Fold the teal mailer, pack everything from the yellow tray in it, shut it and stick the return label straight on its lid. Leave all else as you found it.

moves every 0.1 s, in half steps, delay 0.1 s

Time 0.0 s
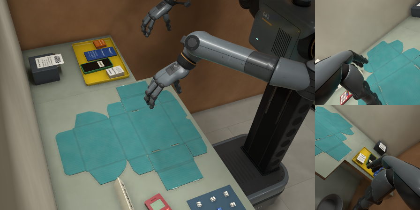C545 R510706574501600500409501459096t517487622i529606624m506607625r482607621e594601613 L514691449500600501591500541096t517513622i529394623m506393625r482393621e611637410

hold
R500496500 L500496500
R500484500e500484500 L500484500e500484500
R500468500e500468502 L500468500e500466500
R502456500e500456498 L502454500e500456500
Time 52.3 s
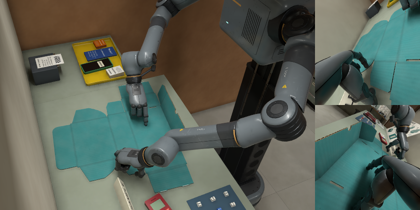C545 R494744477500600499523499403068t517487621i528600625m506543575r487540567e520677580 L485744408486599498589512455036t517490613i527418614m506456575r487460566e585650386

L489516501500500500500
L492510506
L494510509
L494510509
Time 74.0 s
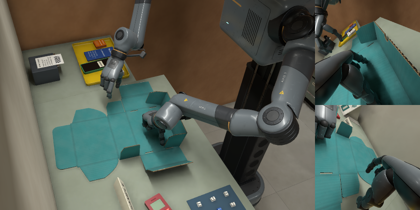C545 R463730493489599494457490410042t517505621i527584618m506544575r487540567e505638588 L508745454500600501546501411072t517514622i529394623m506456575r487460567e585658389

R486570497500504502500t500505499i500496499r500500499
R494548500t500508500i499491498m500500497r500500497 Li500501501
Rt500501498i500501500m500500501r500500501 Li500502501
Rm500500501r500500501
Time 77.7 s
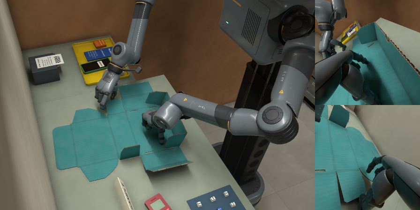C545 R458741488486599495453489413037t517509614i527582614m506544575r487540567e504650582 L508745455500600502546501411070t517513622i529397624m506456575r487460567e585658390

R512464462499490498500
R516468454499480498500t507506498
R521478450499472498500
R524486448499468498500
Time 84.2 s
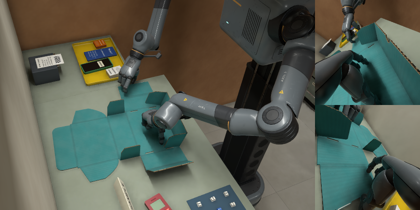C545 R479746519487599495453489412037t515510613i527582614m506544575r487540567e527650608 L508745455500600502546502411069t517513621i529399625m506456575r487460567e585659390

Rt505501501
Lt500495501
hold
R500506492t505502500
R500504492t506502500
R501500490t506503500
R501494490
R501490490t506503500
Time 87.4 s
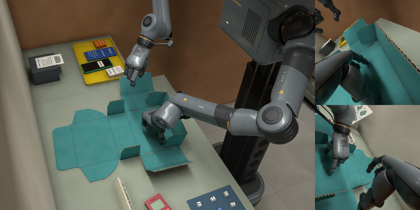C545 R487709489488599494455489412036t517511613i527582614m506544575r487540567e512633599 L508745455500600502546502411069t517513621i529399625m506456575r487460567e585658390

R462500488505470489500
R464508480505468489500
R466510479504466491500e461444441
R463510482504468491500e462436430
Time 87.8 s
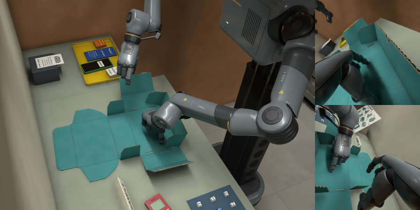C545 R481708488496600495475494403036t517511613i527582614m506544575r487540567e508624594 L508745455500600502546502411069t517513621i529399625m506456575r487460567e585658390

R463506484506474493500e470454439
R469506484506476493500e477486453
R471508482504474491500e480520466
R470510482505470489500
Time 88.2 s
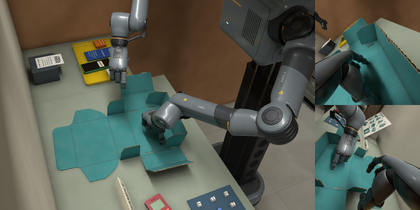C545 R475709485501600498496498400036t517511613i527582614m506544575r487540567e501615581 L508745455500600502546502411069t517513621i529398625m506456575r487460567e585658390

R466512479505466489500
R463516476505464489500t500499500
R469536478502470490500
R480564482502478492500
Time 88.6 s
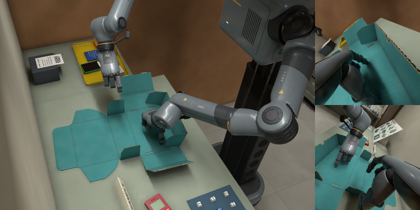C545 R469711481509600503520501402036t517511613i527582614m506544575r487540567e496625572 L508745455500600502546502411069t517513621i529399625m506456575r487460567e585658390

R488560491501488496500
R493530496
hold
R496504501502500500500
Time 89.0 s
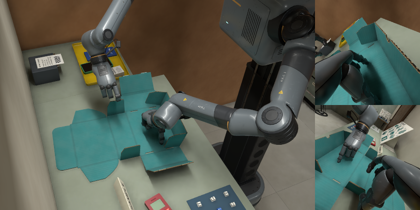C545 R467721479512599504530500405036t517510613i527582614m506544575r487540567e495635564 L508745455500600502546502411069t517513621i529399625m506456575r487460567e585658390

hold
hold
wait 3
Rt500499501i500502502m500500502
Rt500494506i501509508m500503517
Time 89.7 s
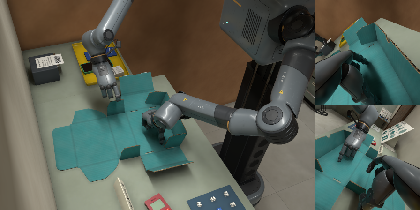C545 R467721479512599505530501405036t517510613i527582614m506544575r487540567e495635564 L508745455500600502546502411069t517513621i529399625m506456575r487460567e585658390

Rt500485509i501517510m500520538
Rt500480507i502520506m500552545
Ri501511502m500555533
Rm500541513
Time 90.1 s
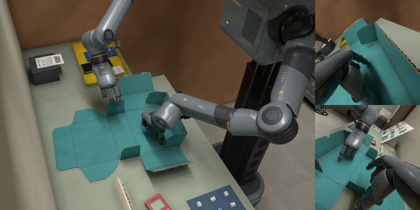C545 R467721479512599505530501405078t517493622i529603624m506574620r487540567e495634564 L508745455500600502546502411069t517513621i529399625m506456575r487460567e585658390

Rt500497500i500502500m500522501
Rt500498500
hold
Rt500506501i499494501m500498499
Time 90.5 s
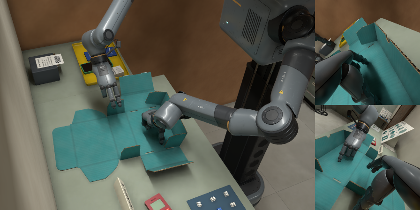C545 R467721479512599505530501405096t517488622i529606623m506606625r487540567e495634564 L508745455500600502546502411069t517513621i529399625m506456575r487460567e585658390

R494508499t500504501i500496501m500495499
R494514499t500505502i500495501m500494500e499502496
R494516499t500507500i499495500m500494500e498500491
R492514498t500510500i499492500m500492500
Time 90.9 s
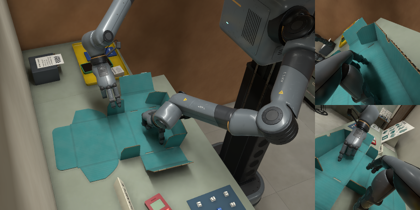C545 R466722479512599505530501405093t517492623i529601625m506601624r487540567e495635564 L508745455500600502546502411069t517513621i529399625m506456575r487460567e585659390

R492516498t500512500i499489500m500488500
R494518499500498500500t500511500i499489500m500487500
R495516497t500512500i499488500m500488500
R495516497t500504500i500499500m500499500
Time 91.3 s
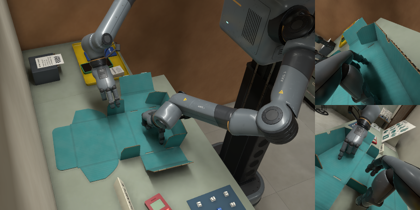C545 R466725479512599505531501405065t517506624i527587625m506588624r487540567e495636562 L508745455500600502546502411069t517513621i529399625m506456575r487460567e585658390

R494518499t501516499i500494500m500493500r500500498
R494522499t500501500i500497500m500496500r500500499
R494528499t500506500i499490500m500490500r500500501
R494532499t499506500i499488500m500488500r500500501 Lt499495501
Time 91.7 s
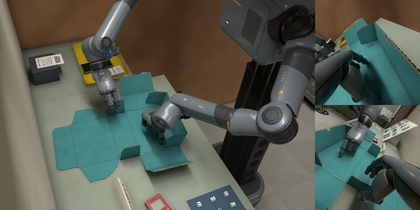C545 R466729479512599505531501405049t517516624i527581625m506581624r487540566e495639561 L508745455500600502546502411069t517513621i529399625m506456575r487460567e585658390

R496524499t500510500i499488500m500488500
R494512499t500510500i499494500m500490500
Rt500503500i499494500m500495500
Rt500503500i499494500m500495500
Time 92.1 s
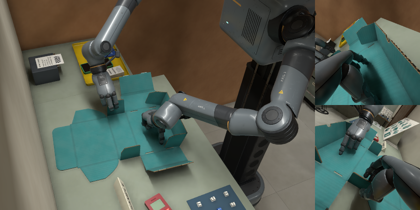C545 R465732479512599505531501405028t517525624i526570625m506568624r487540567e495641560 L508745455500600502546502411069t517513621i529399625m506456575r487460567e585658390

Rt500503500i499494500m500495500
Rt500504500i499494500m500495500
Rt500505500i499494500m500495500
Rt500505500i499494500m500495500 Lt500495501
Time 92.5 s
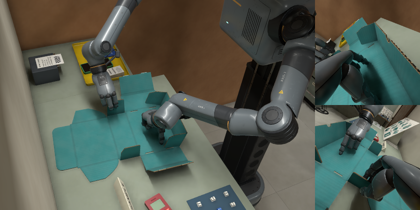C545 R465732479511599505531501405018t517528624i525562625m506562625r487540567e495641560 L508745455500600502546502411069t517513621i529399625m506456575r487460567e585658390

Rt500505500i499493500m500495500
Rt500505500i499493500m500495500
Rt500505500i499493499m500495500
Rt500505500m500495500
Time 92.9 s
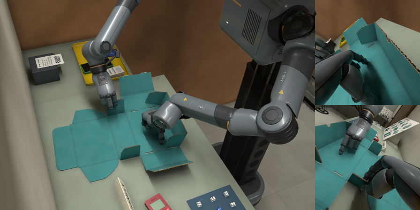C545 R465732479511599505531501405006t517534624i524555625m506557625r487540567e495641560 L508745455500600502546502411069t517513621i529399625m506456575r487460567e585658390

Rt500505500i500498499m500495500
Rt501511496i499493497m500496497r500500499
Rt503526488i499485494m500490493r500500497
Rt506538478i498478489m500483488
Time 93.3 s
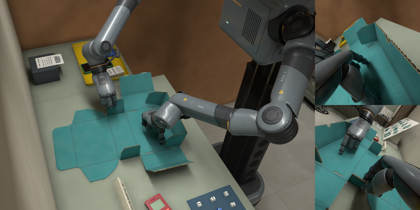C545 R465732479511599505531501405000t517537624i524552625m506553624r487540566e495641560 L508745455500600502546502411069t517513621i529399625m506456575r487460567e585658390

Rt506537479i498478489r500500497
Rt506537479i498477488r500500497
Rm500483490r500500497
Rr500500497
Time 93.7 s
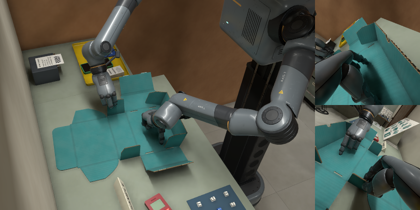C545 R466732479512599505531501405000t517539623i524552625m506552623r487540562e495642560 L508745455500600502546502411069t517513621i529398625m506456575r487460567e585658390

Rr500500497
hold
Rr500501497
R498500500500500502500
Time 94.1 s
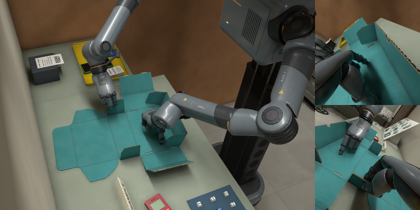C545 R466732479512599505531501405000t516539623i524552625m506552624r487540559e495642560 L508745455500600502546502411069t517513621i529398625m506456575r487460567e585658390

R511492505497500512500
R526482511495500521500
R540482514494500525500i498476488r500501499e506442557
R544486515493500527500e506438543
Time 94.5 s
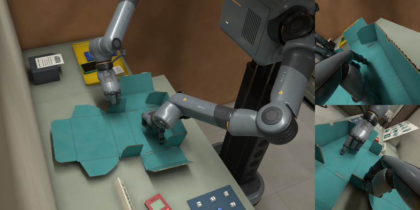C545 R469730480500600501531501405000t516539623i524552625m506552623r487541557e496637566 L508745455500600502545502411069t517513621i529398625m506456575r487460567e585658390

R546492514494500525500
R548498514492500523500
R542504513494500517500
R541510508495498511500 Lt501495501
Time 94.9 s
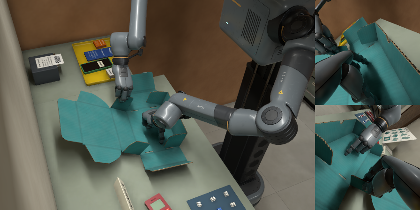C545 R477728483480598495530501405000t516538623i524551625m506551623r486542556e497624573 L508745455500600502545502411069t516513621i529398625m506456575r487460567e585658390

R542514505496498509500t508537479m500485492r500501500
R540518506496500509500
R539526508496500516500
R543534509495502519500
